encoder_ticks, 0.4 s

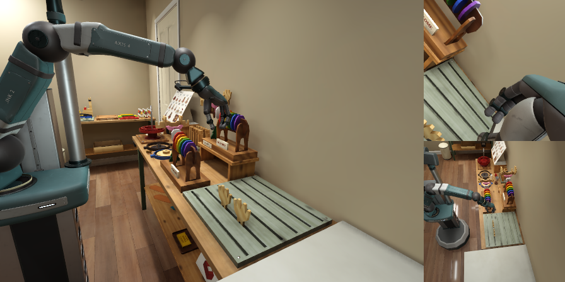R joints -75 23 77 41 -19, 223 621 1122, 21 0 -98, -1 100 0, 24, tips 15 28 124, 24 66 125, 6 67 125. Torso joints 574. Base. Camera 826 263 1254, -84 47 -26, 48 88 3
1195,2312,2924,2514,1828,24,15,28,124,24,66,125,6,67,125,574,0,0,2048

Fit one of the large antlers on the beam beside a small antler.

1195,2325,2939,2487,1828,24,15,28,124,24,67,125,6,66,125,574,0,0,2048
